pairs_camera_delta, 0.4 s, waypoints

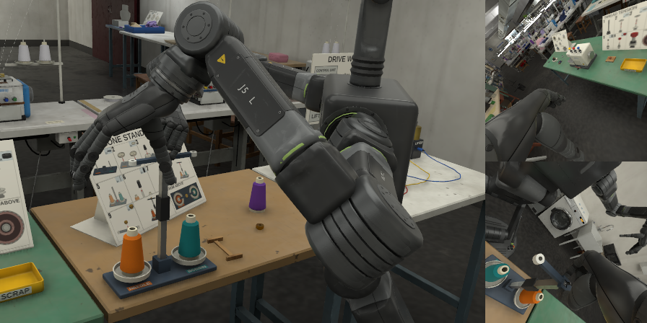R -183 -12 1215, -33 94 11, 58 29 -76, 9, tips 15 29 124, 15 63 125, 7 45 63, -10 43 56, -22 42 51. L -159 21 710, -7 94 33, 99 1 16, 96, tips 15 12 123, 21 -106 124, 4 -106 125, -13 -107 122, -28 -104 102. Base. Camera 711, 7 -94 -32

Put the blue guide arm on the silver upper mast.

R: position x=+0 y=+1 z=+0 grip=+4 thumb thumb_x=+0 thumb_y=-3 thumb_z=+0 index index_x=+0 index_y=+3 index_z=+0 middle middle_x=+0 middle_y=+0 middle_z=+0 ring ring_x=+0 ring_y=+0 ring_z=+0 little little_x=+0 little_y=+0 little_z=+0 | L: position x=+0 y=+0 z=+0 | base forward=+0 left=+0 turn_left=+0.0
